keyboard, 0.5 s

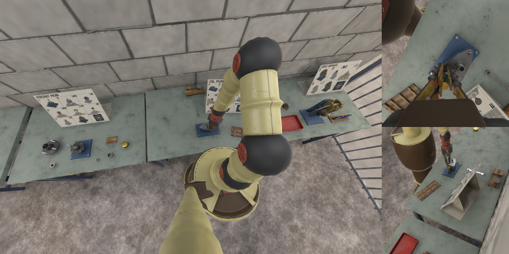R 163 922 371, 0 100 0, -73 0 69, 11. Base. Camera 1027, 0 93 38, 100 0 0

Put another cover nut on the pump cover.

> f1 e45 x5
